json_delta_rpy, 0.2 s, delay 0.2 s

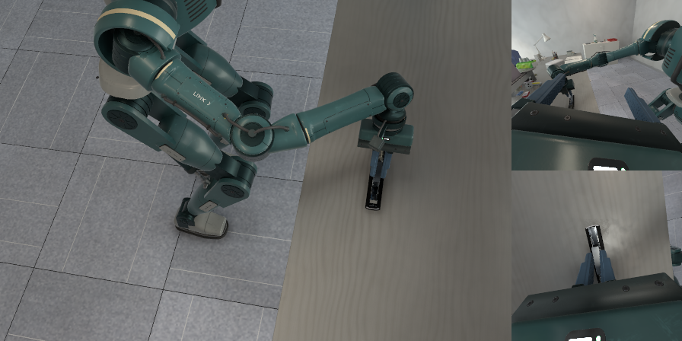R 572 -291 66, -5 -35 -94, -100 1 5, 12. L 441 82 332, -21 -98 -7, -93 22 -31, 110. Camera 568 -1013 1270, -19 48 -85, 97 20 -10

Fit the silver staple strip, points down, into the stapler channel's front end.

{"right": {"position": {"x": -0.8, "y": -11.5, "z": -1.3}, "rotation": {"roll": 0.0, "pitch": 0.5, "yaw": 0.4}, "grip": 0.09}}
